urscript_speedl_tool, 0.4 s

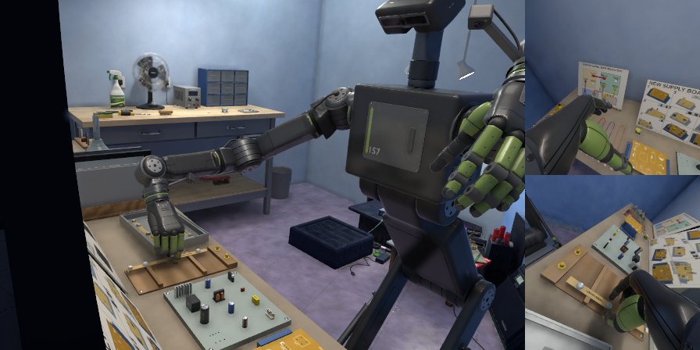R -201 488 892, -1 100 0, 58 0 -82, 11, tips 15 28 125, 15 65 126, 6 43 74, -10 40 66, -22 39 60. L 228 126 453, -53 84 14, 24 -1 97, 96, tips 15 12 123, 21 -106 124, 4 -106 125, -13 -107 122, -28 -104 102. Base. Camera 513, 1 29 96, 100 -5 0

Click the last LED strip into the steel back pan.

speedl(in_tool([0.000, 0.000, 0.001, 0.00, 0.00, 0.00]), a=5) # right
rq_move(247) # right
set_thumb([0.000, 0.015, 0.000]) # right
set_index([0.001, -0.017, 0.000]) # right
set_middle([0.000, 0.000, 0.000]) # right
set_ring([0.000, 0.000, 0.000]) # right
set_little([0.000, 0.000, 0.000]) # right
speedl(in_tool([0.000, 0.000, 0.000, 0.00, 0.00, 0.00]), a=5) # left
rq_move(0) # left
set_thumb([0.000, 0.000, 0.000]) # left
set_index([0.000, 0.000, 0.000]) # left
set_middle([0.000, 0.000, 0.000]) # left
set_ring([0.000, 0.000, 0.000]) # left
set_little([0.000, 0.000, 0.000]) # left
set_base([0.000, 0.000, 0.000])
